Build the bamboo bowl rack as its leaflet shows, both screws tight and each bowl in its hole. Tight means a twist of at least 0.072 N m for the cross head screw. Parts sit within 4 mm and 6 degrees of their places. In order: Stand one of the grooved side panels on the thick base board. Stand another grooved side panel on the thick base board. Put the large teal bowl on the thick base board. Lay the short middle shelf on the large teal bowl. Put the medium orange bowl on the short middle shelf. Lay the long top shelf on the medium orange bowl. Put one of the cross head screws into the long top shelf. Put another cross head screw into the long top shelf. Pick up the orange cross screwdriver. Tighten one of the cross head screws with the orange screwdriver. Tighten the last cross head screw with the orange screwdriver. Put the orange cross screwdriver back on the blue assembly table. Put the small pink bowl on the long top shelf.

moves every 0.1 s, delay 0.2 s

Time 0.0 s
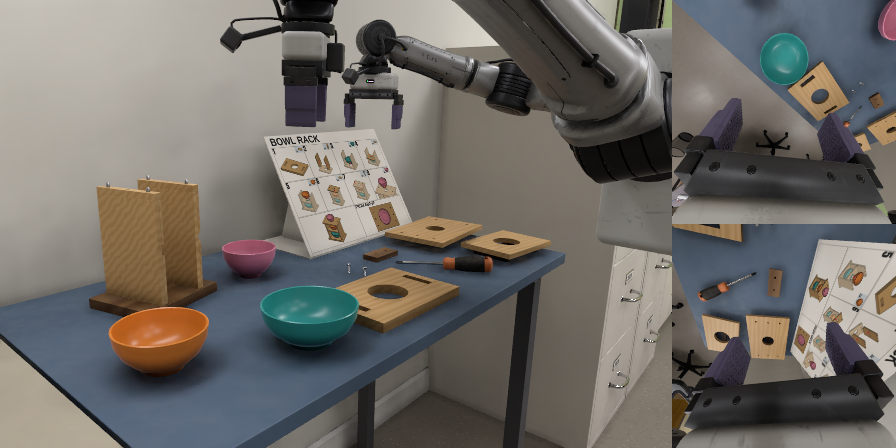C515 R520520551499600500408499539094e598498559 L489511439498600502511498599094e511464360

hold
R500497500 L500497500
R500490500e500491500 L500490500e500491500
R500482500e500482500 L500482500e500482500
R500476500e500476500 L499476500e500477500
R500475500e500476499 L500475500e501477500
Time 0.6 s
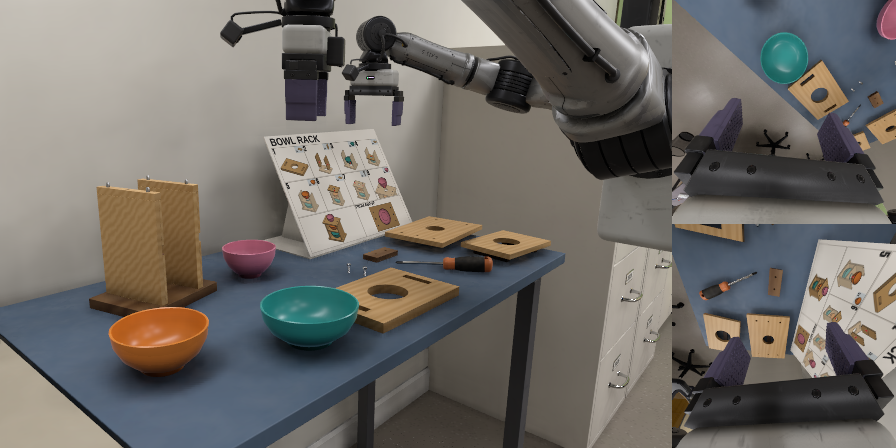C515 R521518551499600500408500539094e598497559 L489510439498600502511498599094e511463360

R500477500e500478499 L500477500e501478500
R500482500e500481500 L500482500e500480500
R500489500e501486501 L500489500e498485500
hold
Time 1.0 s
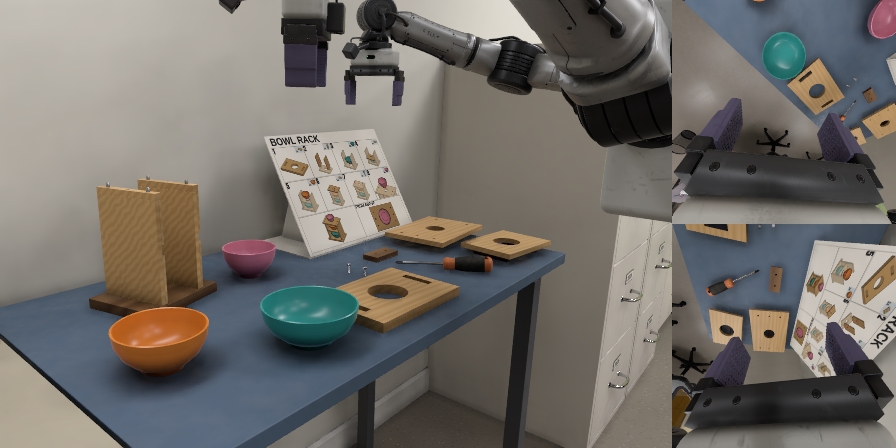C515 R521508551499600500408499539094e598487558 L489499439498600502511498599094e511453360

hold
hold
hold
hold
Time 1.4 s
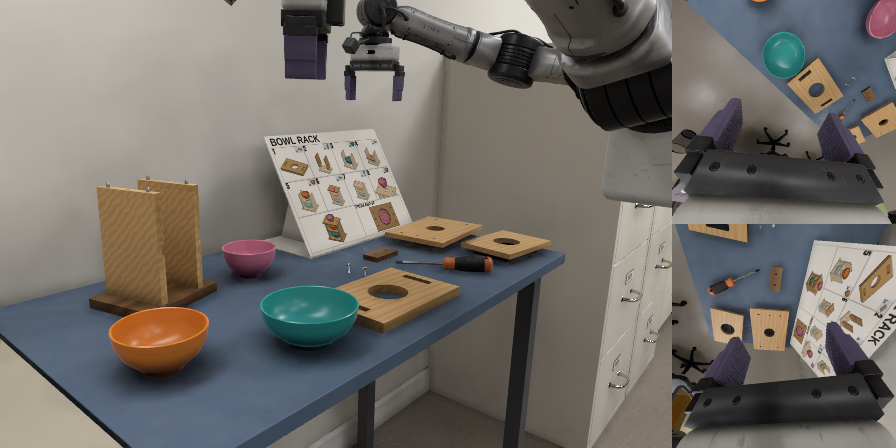C515 R521505551499600500408499539094e598484559 L489497439498600502511498599094e511450360

B504500505
B513500519
B523500534
B527500539
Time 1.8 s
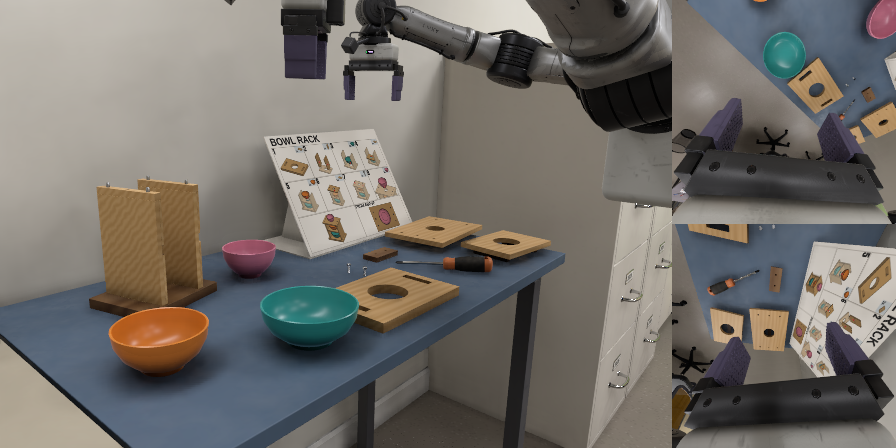C515 R519505551499600500407500538094e598483559 L489497439498600502510498600094e511450359

B521499530
B510499513
hold
hold
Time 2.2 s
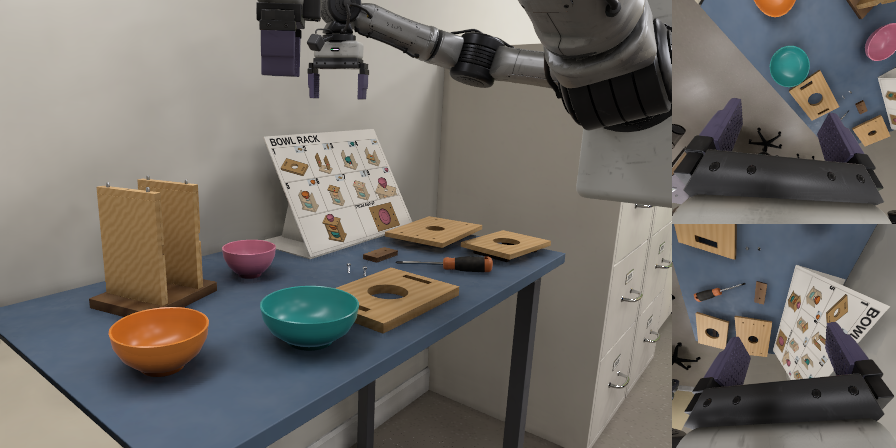C515 R500505547499600500404499529094e579483562 L481496432498600502500498600094e512450355

hold
hold
hold
hold
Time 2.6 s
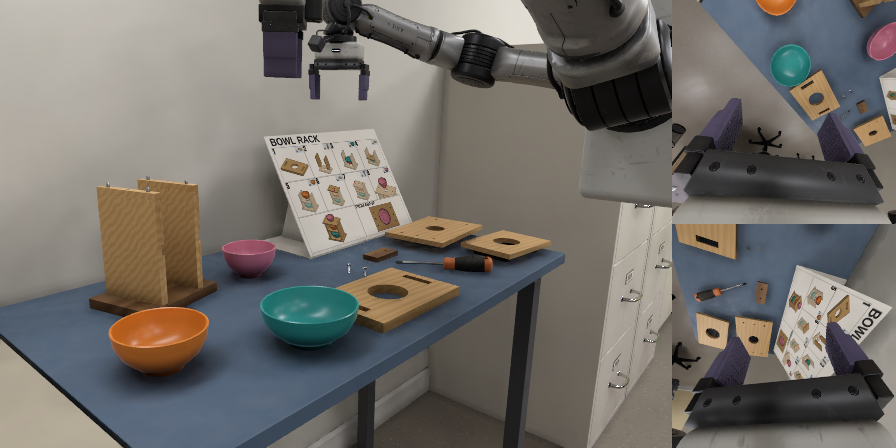C515 R502505547499600500404499529094e578483562 L482497432498600502500498600094e512450355

hold
hold
hold
L499500498
L497500495501499500500
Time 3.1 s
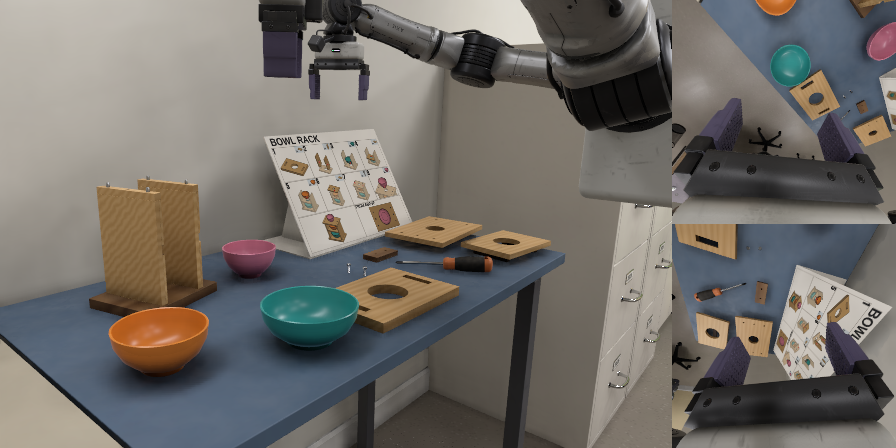C515 R502505547499600500404499529094e578483562 L482497432498600502500498600094e512450355

L495500492501498501500e503503493
L493501490502497501500e505503492
L492501487502496501500e506505489
L491502484502496500500e506508487
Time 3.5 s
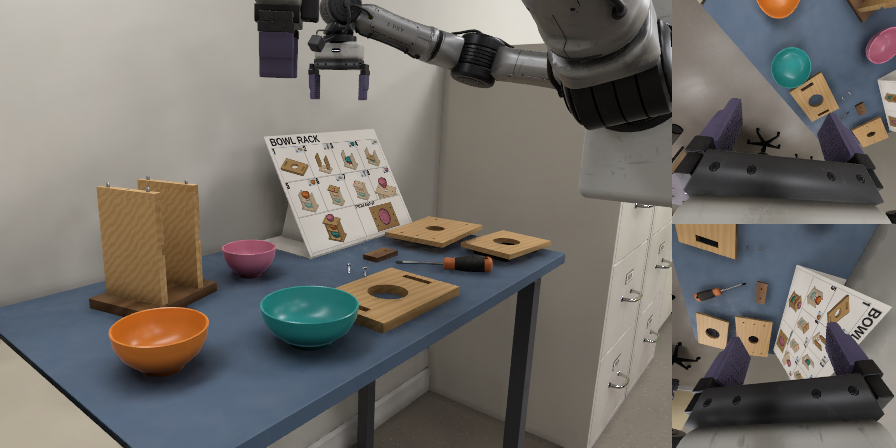C515 R502505547499600500404499529094e578483562 L480497430497600503499497600094e513451353

L490502482503496501500e506510486
L488504480504495501500e507512484
L488506479504495501500e507515483
L488508478504495500500e507517483
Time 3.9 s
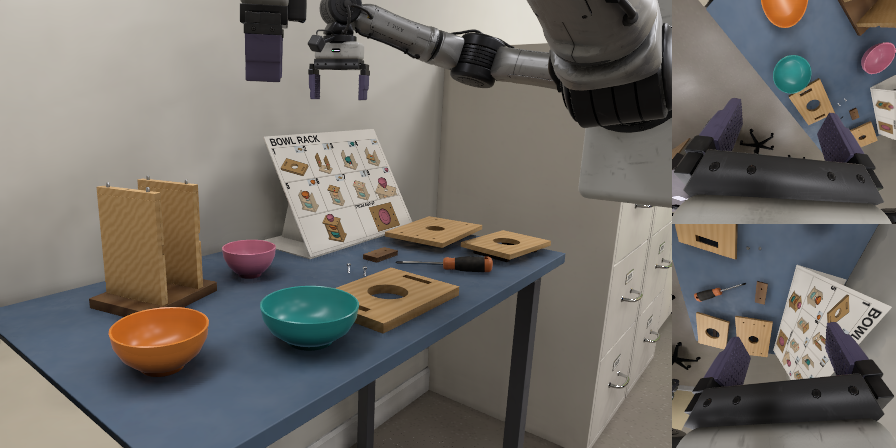C515 R502505547499600500404499529094e578483562 L476498423496600507492493599094e515454348

L488510478504495500500e507519483
L488512478505495500500e506521484
L488515479505496500500e505525484
L488518482505496499500e503527486
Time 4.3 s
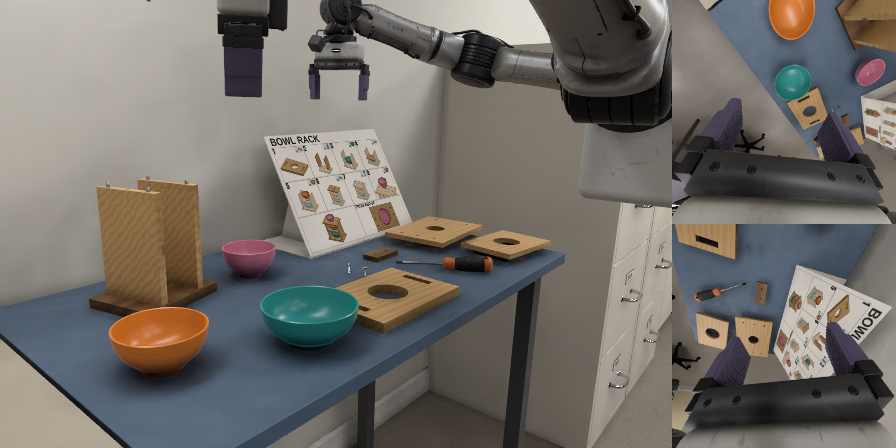C515 R502505547499600500404499529094e578484562 L471501413495599513485486598094e518461340

L489522485505497499500e501529489
L489524489506498499500e500530491
L490525493506499498500e498530494
L490527498505500498500e495532497
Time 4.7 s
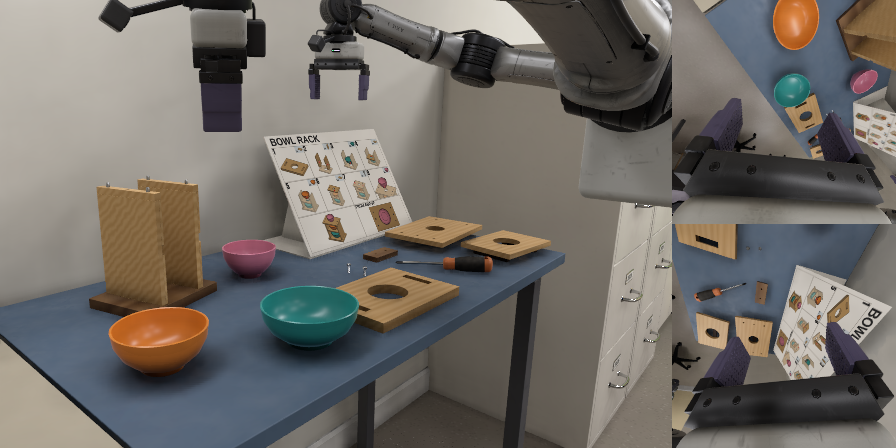C515 R502505547499600500404499529094e578483562 L466510406496598521480478595094e520473334

L490528504504501499500e492532501
L491528510504503499500e489531504
L492528515504504499500
Re500500499 L492526521504505499500e485529512
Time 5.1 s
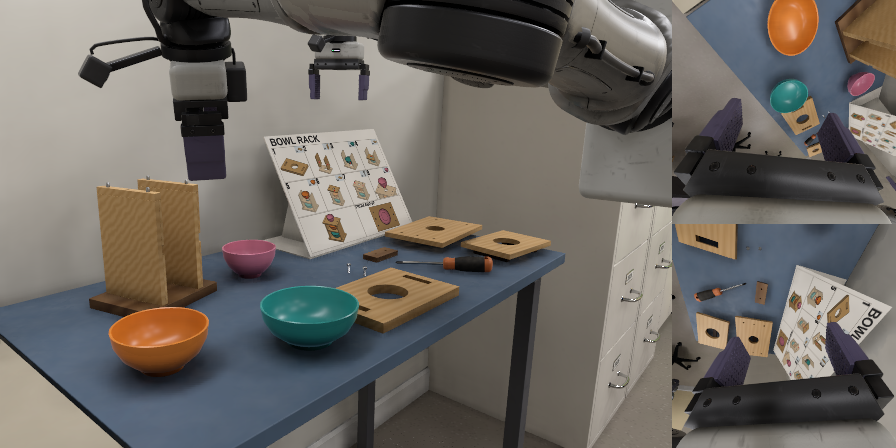C515 R502505547499600500404499529094e578483562 L462521406498596529480471594094e518486333

L493525526503507500500e482526515
L493520531502508501500e480521520
L494518534501508502500e480517522
L495515536500509502500e479513525
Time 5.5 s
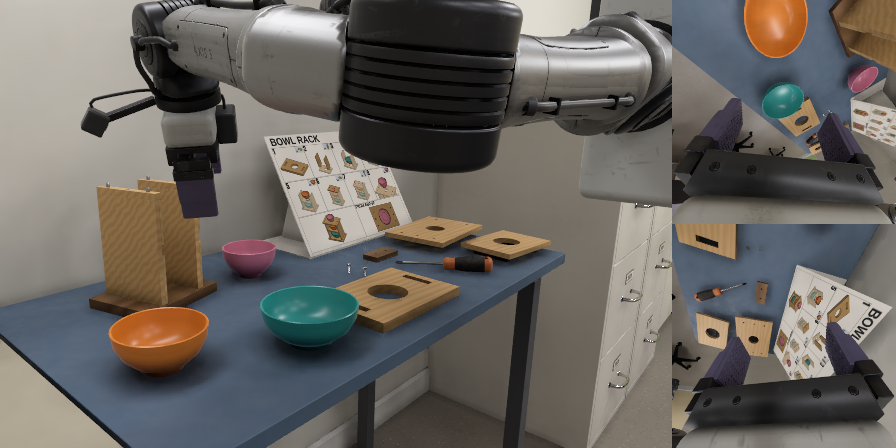C515 R502505547499600500404499529094e578484562 L458532416502594534488467594094e511499338

L496512537499509503500e480509525
L496509537498510504500e480506527
L496505537498510505500e481501527
L496502536497510506500e482496527
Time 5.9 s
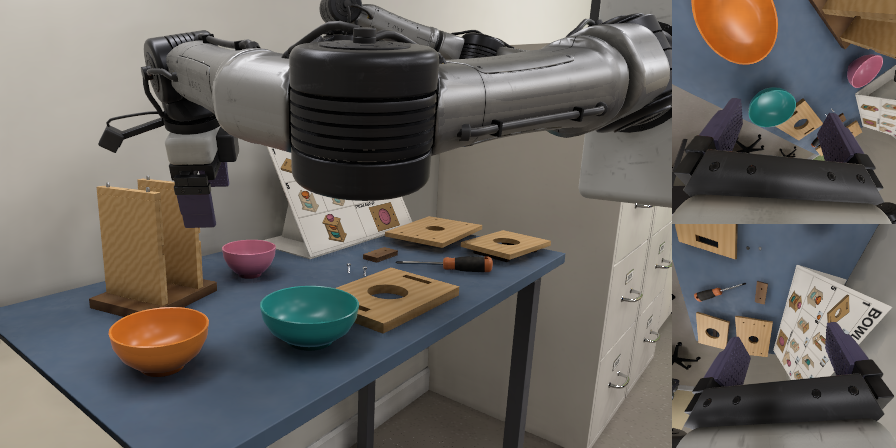C515 R502505547499600500404499529094e578484562 L457538429503594533500467594094e503505348

L496499534496510507500e483492527
L497497532496510507500e484491528
L497495530496509507500e486488526
L497494527495508507500e487485526
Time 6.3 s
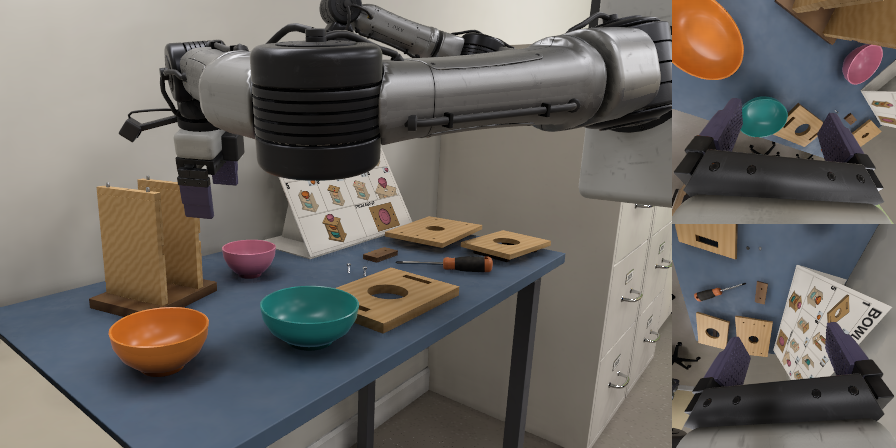C515 R502505547499600500404499529094e578484562 L455539446499596528519473594094e494504361

L496493523495508508500e489484524
L496491520495507508500e491483520
Re500499500 L496491518495506508500e493482519
L496491516495505507500e495483516
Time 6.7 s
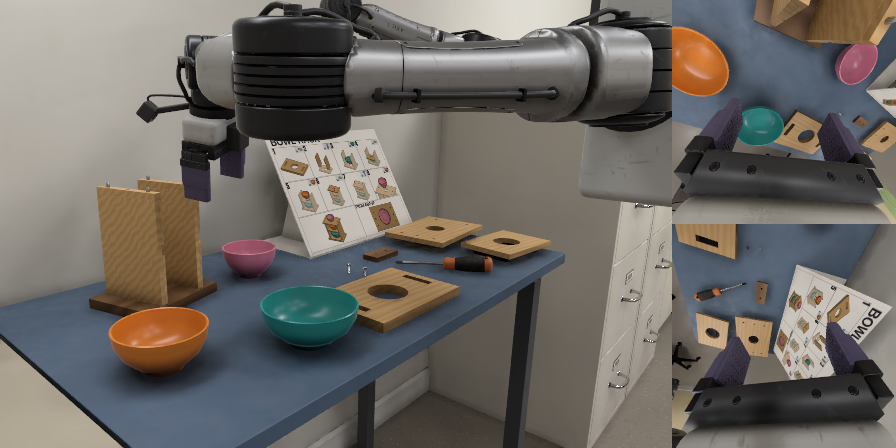C515 R502505547499600500404499529094e578484562 L453536457492597521533483593094e489498371

L496491513496505506500e496484515
L496491510496504506500e497485513
L496492508496503506500e498489510
L497493506497503505500e499490507
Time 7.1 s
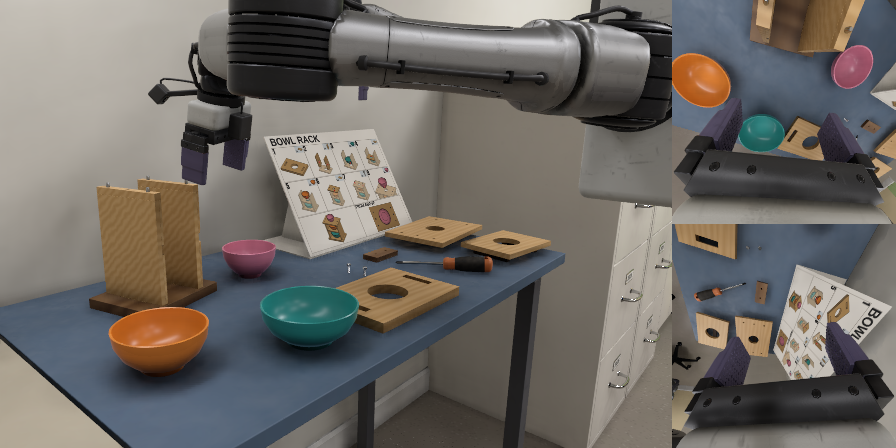C515 R502505547499600500404499529094e578483562 L451532464483597515542493591094e487491379

L497495505498502503500e499491507
L498496503499501502500
L499498502
hold
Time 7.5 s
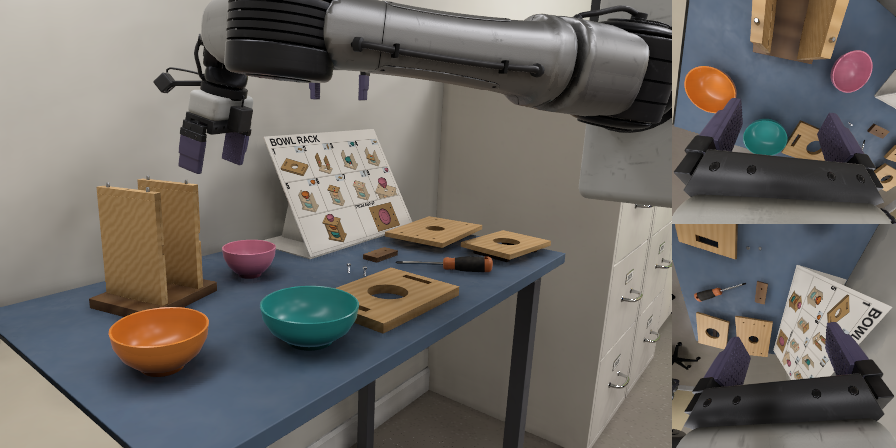C515 R502505547499600500404499529094e578483562 L450530466478597512545499589094e486486383

hold
hold
R506504502500501502460e508500509 L495501505500500500460
R513510504501502505460e519501520 L488502512499500500460
R524517508502504508460e532507531 L479503523499500500460
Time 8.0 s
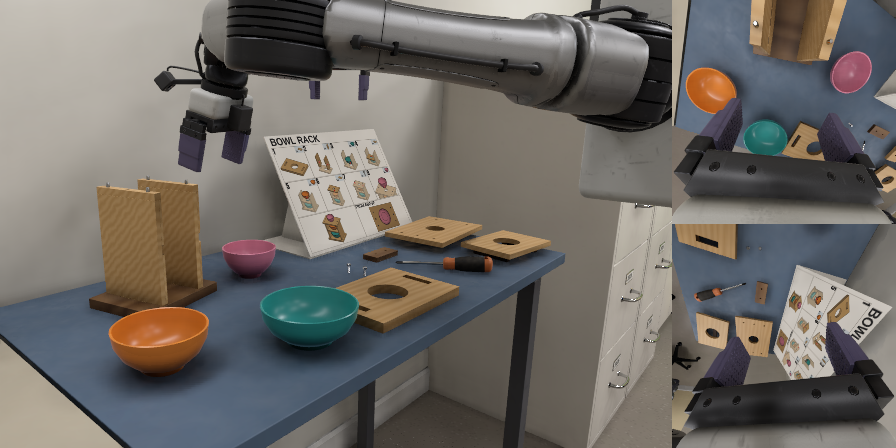C515 R502505547499600500404499529094e578483562 L450529467477597512545500589094e486486383

R533524510503506510500e542517537 L470504532
R541530513503508511500 L465506537500500501460
R546533513503508511465 L463505538500500501462
R548534514503508509500 L469505533
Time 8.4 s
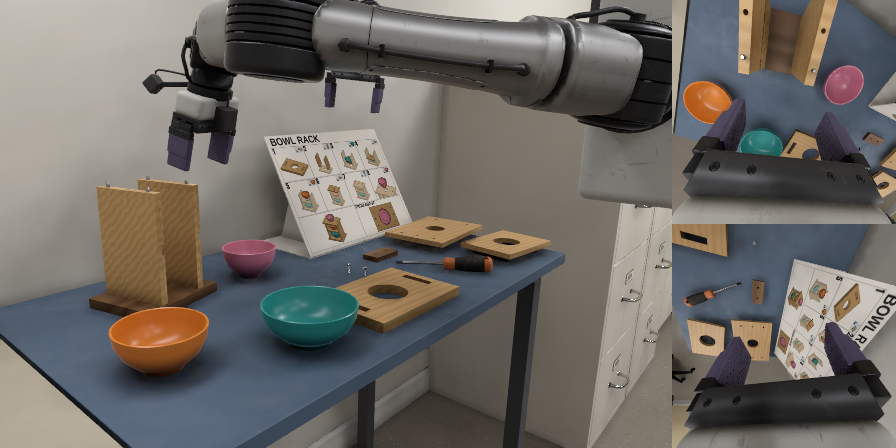C515 R509510549490600502406490533092e591487574 L443530474478597511545500589086e484486395

R549534514503508507500 L477504524
R549534513502509504500 L486502513
R549535512501509502500 L494501505
R549535513500508500500
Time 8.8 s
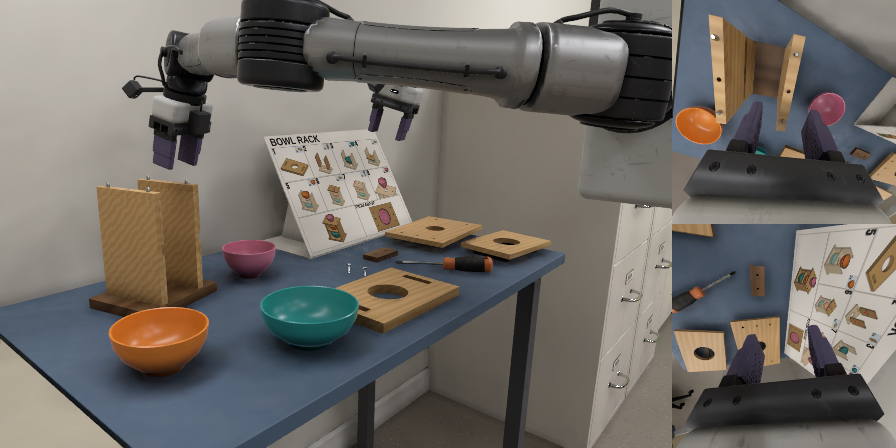C515 R531526555475596511414473544052e614497587 L428533489477597511545500589046e484488416

R550534513499508499500e550520507
R550534513497508498500
R550535512496508498500
R550535512493508497500
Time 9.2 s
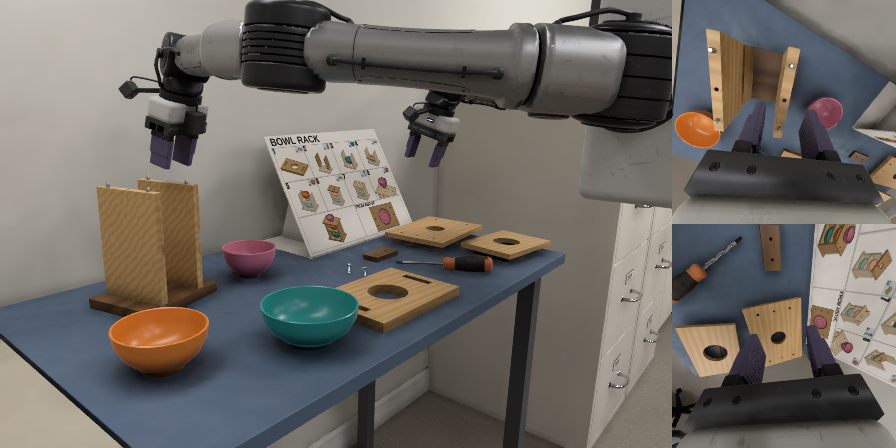C515 R552541561475596514421471554052e636505592 L427533491477597511545501589044e484489418

R550534511490507497500
R550534511488507498500
R549534510487507498500
R545531509486506499500
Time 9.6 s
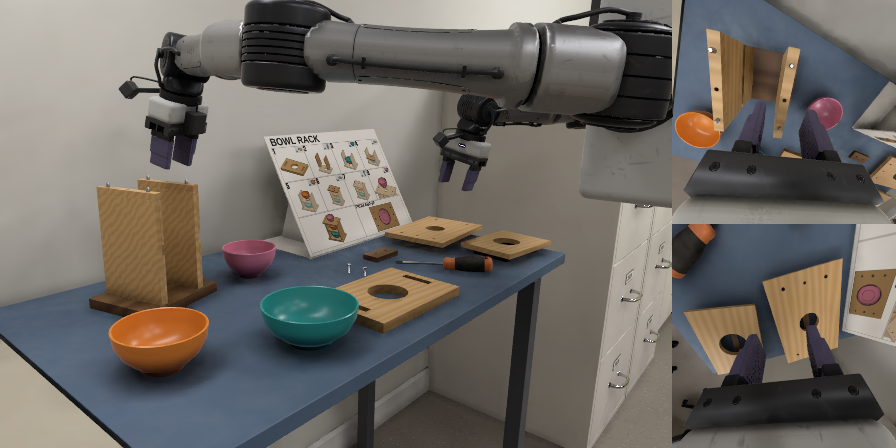C515 R574556565480598507427480566052e660509591 L427533490477597511545501589044e484489418

R539527508486505500500
R529519506489504500500
R519512504493503500500
R508506502
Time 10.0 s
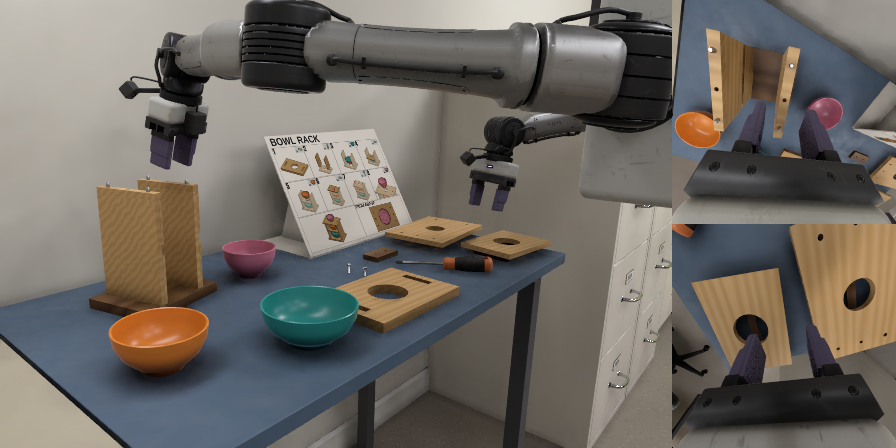C515 R593569569481598489433495574052e681507586 L427533490477597511545501589044e484489418

R502502500499500500500
hold
R500500500
hold
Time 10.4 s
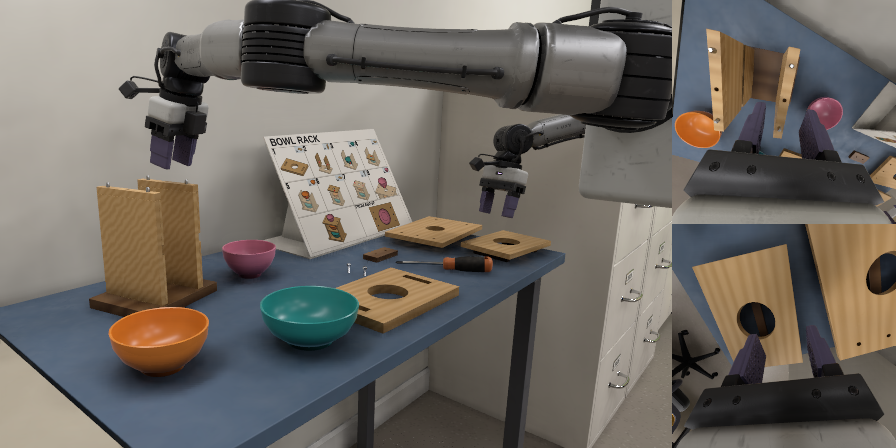C515 R598572570480597483435500576052e686506584 L427533491477597511545501589044e484489418

hold
L499503501
L498508501
L497514501500501500500e500505503
L495519502e501506505
L494523502
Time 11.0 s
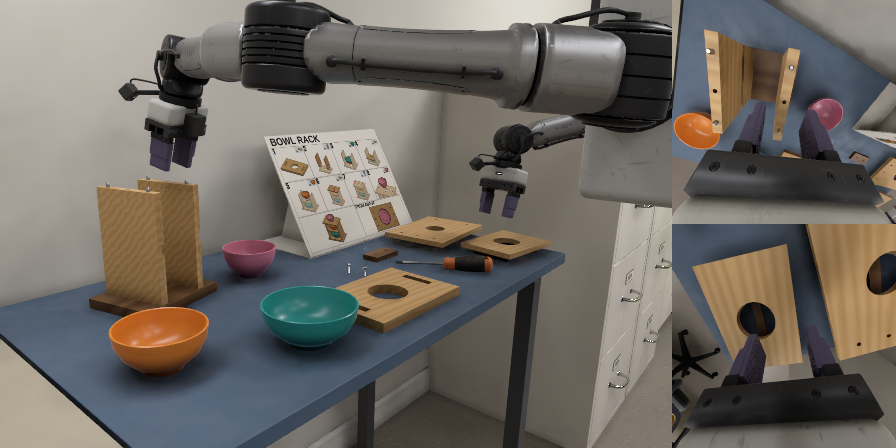C515 R598572570480597483435500576052e686506584 L427534491477597511545501589044e484490418

L495524503
L495521503
L496517502
L497511501
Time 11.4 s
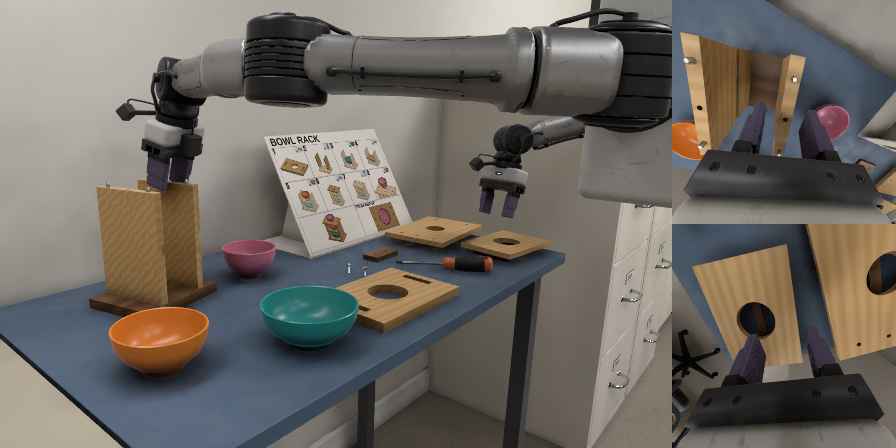C515 R598572570480597483435500576052e686506584 L424543492477597511546501589044e484494421

L498507501
L499504501501500500500
hold
hold
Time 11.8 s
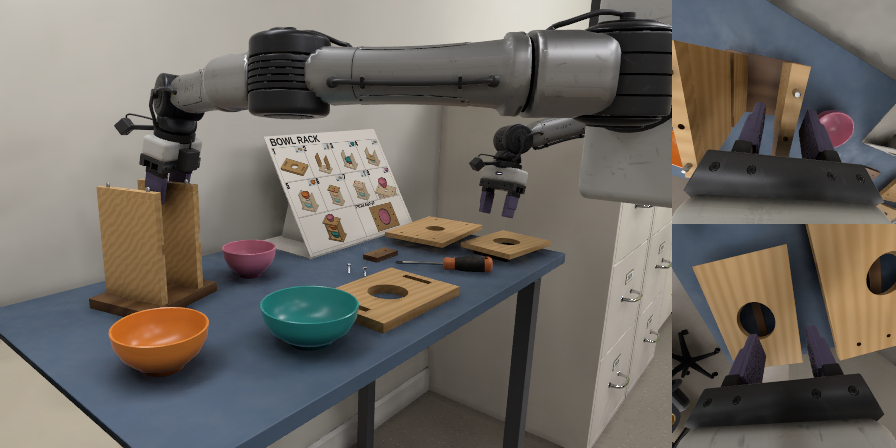C515 R598572570480597483435500576052e686506584 L423549492477597511546501589044e485497424

L500499500500500500460
L500499500500500500460
L500500500500500500460
L500500500
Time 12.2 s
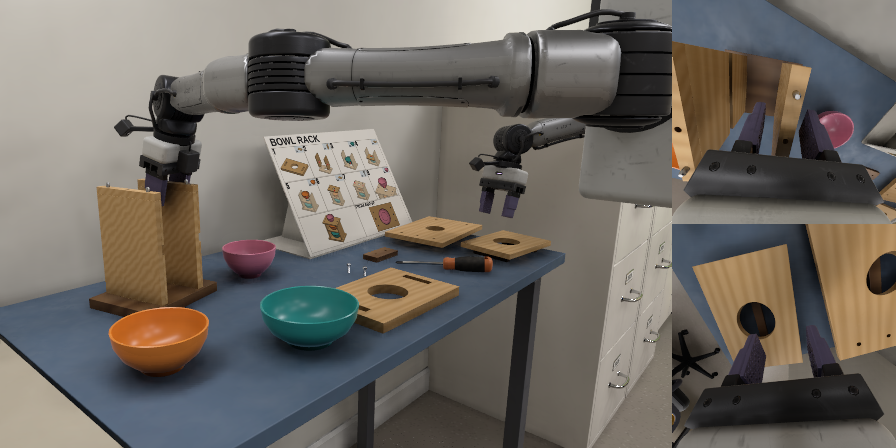C515 R598572570480597483435500576052e686506584 L423549492477597512546500589044e485497423

L500500500500500500464
hold
hold
hold
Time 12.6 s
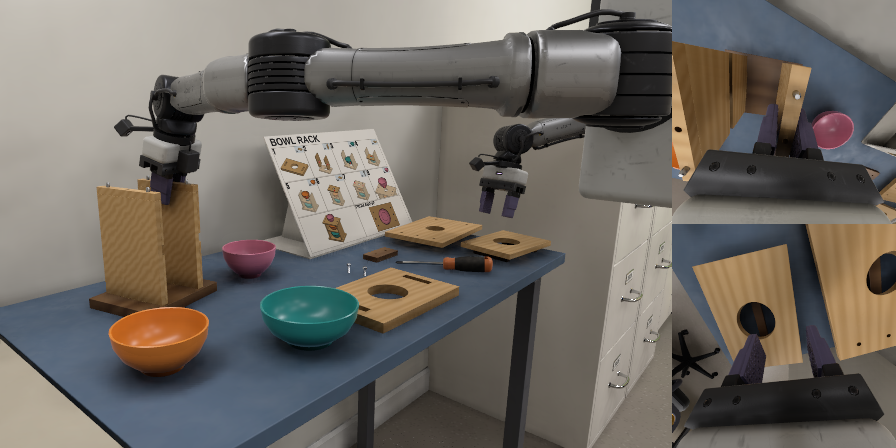C515 R598572570480597483435500576052e686506584 L423549492477597512546500589014e485497423

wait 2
L500495500
L501489500
L502481500500498500500
L505477500500496500500
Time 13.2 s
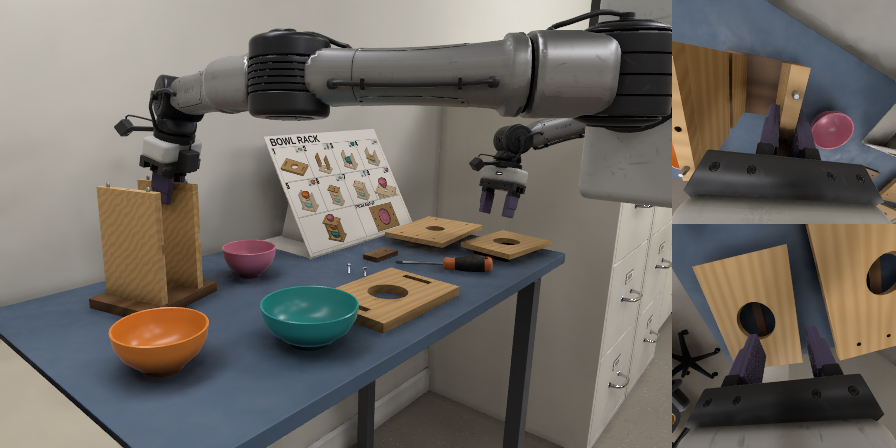C515 R598572570480597483435500576052e686506584 L423549492477597512546500589014e485497423

L515478500500489500500
L526480501500482500500e499481487
L537489501500474500500
L546495501500467500500
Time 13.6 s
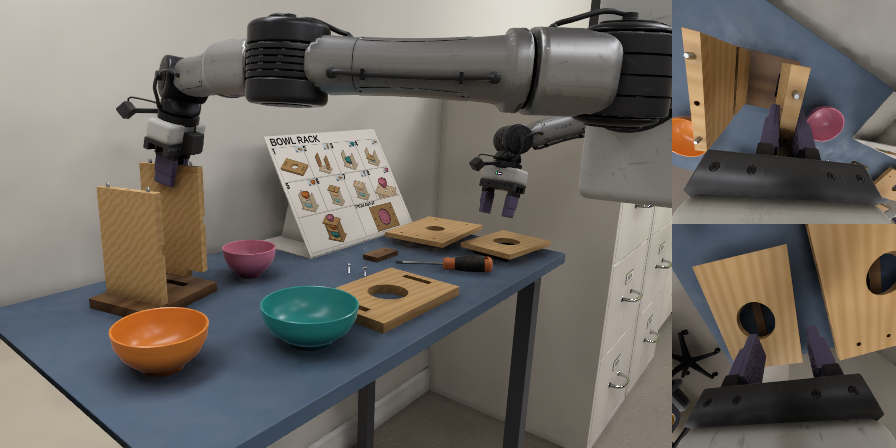C515 R598572570480597483435500576052e686506584 L425541492476597511542500591014e484492421

L552500501500463499500
L554500502500462499500
L554500502499462500500e501495507
L554500502500462500500e502493508
